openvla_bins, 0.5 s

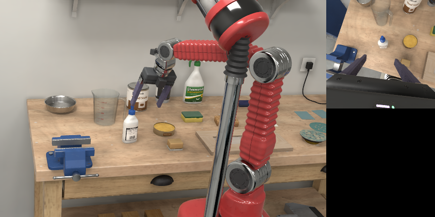R -68 -22 1996, -36 72 60, 88 5 47, 106. Camera 999, 11 -91 -39

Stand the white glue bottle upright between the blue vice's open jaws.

115 134 160 163 117 112 211
